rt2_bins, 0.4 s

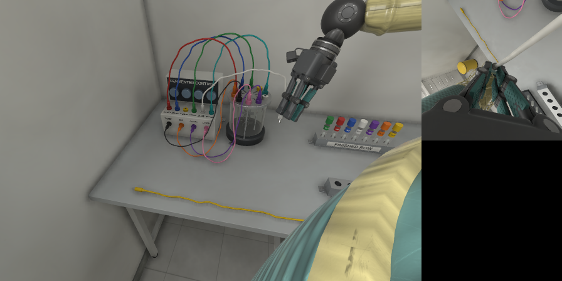R 522 -189 301, -17 46 -87, 4 -88 -48, 12. Base. Camera 134 133 602, 73 -20 -66, -27 -96 -1

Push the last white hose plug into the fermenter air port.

0 185 97 155 105 81 157 240 128 128 128
